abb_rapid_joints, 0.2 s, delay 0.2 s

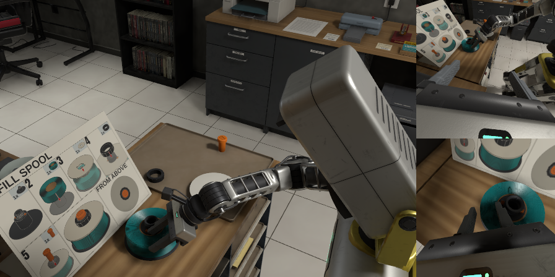R joints 43 37 -56 111 -150 63 28, 523 -86 864, 66 33 -68, 53 -84 10, 43. L joints 6 60 26 114 -53 90 -58, 346 276 1072, 17 -88 -44, -98 -10 -18, 110. Torso joints 373. Base. Camera 143 504 1675, 30 -76 -58, -92 -38 2
T_ROB_R: MoveAbsJ [42.6,36.8,-55.9,111.1,-150.1,63.3,27.6], vmax, fine, tool0;
T_ROB_R: g_MoveTo 43.5;
T_ROB_L: MoveAbsJ [5.6,60.3,25.8,113.6,-53.4,90.4,-58.1], vmax, fine, tool0;
T_ROB_L: g_MoveTo 110.0;
Set_torso [373.4];
Set_base [0.0,0.0,0.0];

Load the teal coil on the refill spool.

T_ROB_R: MoveAbsJ [45.8,46.2,-52.0,115.2,-136.8,62.3,23.0], vmax, fine, tool0;
T_ROB_R: g_MoveTo 50.8;
T_ROB_L: MoveAbsJ [5.6,60.3,25.8,113.7,-53.4,90.4,-58.1], vmax, fine, tool0;
Set_base [-0.2,0.0,0.0];
